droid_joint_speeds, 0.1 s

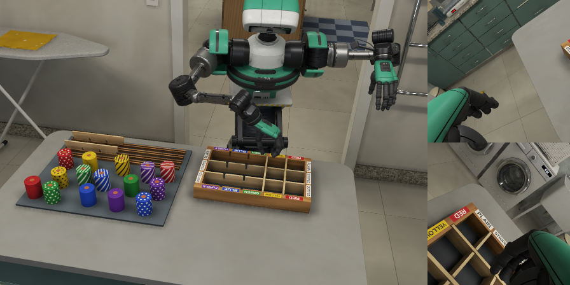R joints 88 28 -63 78 97 -77 -48, 578 -23 147, 11 1 -99, -3 100 1, 20, tips 15 30 124, 21 64 126, 4 64 125, -12 65 121, -28 67 109. L joints 110 90 -64 119 89 -88 29, 443 363 293, 0 0 -100, -100 0 0, 96, tips 15 12 123, 21 -106 124, 4 -106 125, -13 -107 122, -28 -104 102. Torso joints 188. Base. Camera 1906 -221 1057, -83 0 -55, -1 100 2

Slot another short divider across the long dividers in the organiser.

[-0.01, -0.01, 0.01, -0.09, 0.02, -0.01, -0.07, 0.80, 0.000, 0.000, 0.000, 0.000, 0.000, 0.000, 0.000, 0.000, 0.000, 0.000, 0.000, 0.000, 0.000, 0.000, 0.000, -0.01, -0.09, -0.01, -0.03, -0.05, -0.02, 0.04, 0.00, 0.000, 0.000, 0.000, 0.000, 0.000, 0.000, 0.000, 0.000, 0.000, 0.000, 0.000, 0.000, 0.000, 0.000, 0.000, 0.000, 0.029, -0.024, 0.01]
